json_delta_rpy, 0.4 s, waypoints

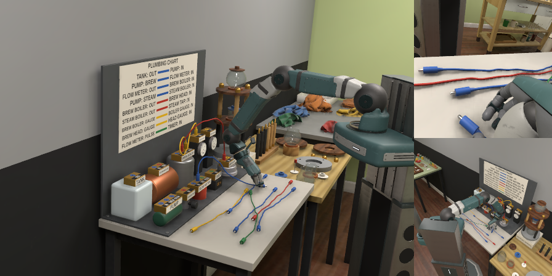R 313 -346 15, -41 -16 -90, -12 99 -12, 11, tips 17 28 106, 18 65 107, 7 43 74. Base. Camera 1060 1523 777, -25 -93 -27, -97 24 6

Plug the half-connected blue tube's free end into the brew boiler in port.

{"arm": {"position": {"x": -10.6, "y": -1.1, "z": -14.7}, "rotation": {"roll": 0.1, "pitch": -1.6, "yaw": 0.5}, "grip": 0.04, "thumb": {"thumb_x": 0.4, "thumb_y": 3.0, "thumb_z": 0.2}, "index": {"index_x": 0.5, "index_y": -4.3, "index_z": -0.2}, "middle": {"middle_x": 0.0, "middle_y": 0.0, "middle_z": -0.9}}}
